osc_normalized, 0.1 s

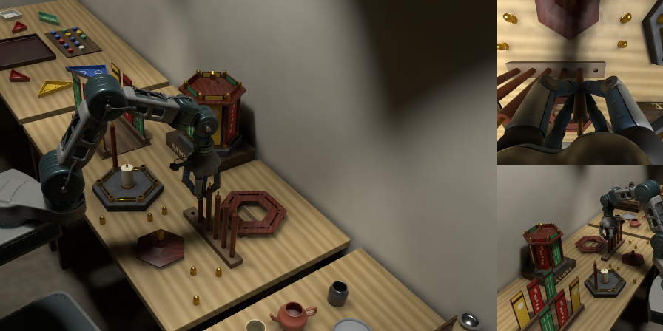R 525 -292 144, 0 0 -100, 80 60 0, 11, tips 0 -16 157, 15 0 158, 0 14 157, -14 0 158. Base. Camera -358 -1305 1269, 58 55 -60, 72 -69 8

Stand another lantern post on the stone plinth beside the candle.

[0.002, -0.003, 0.021, 0.000, 0.000, 0.000, 1.00, 0.000, 0.000, 0.000, 0.000, 0.000, 0.000, 0.000, 0.000, 0.000, 0.000, 0.000, 0.000, 0.000, 0.000, 0.000]
